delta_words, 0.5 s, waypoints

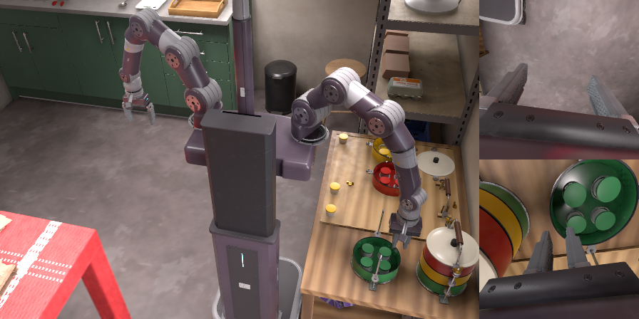R 477 1270 966, 0 100 1, -97 0 23, 24. L -469 1129 1537, 0 100 0, -96 0 27, 94. Base. Camera 1396, -3 67 75, 100 5 0

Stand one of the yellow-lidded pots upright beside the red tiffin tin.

R left 74 up 3 away 170 ccw 18 open 36 L away 1 tipaway 0 B500500500
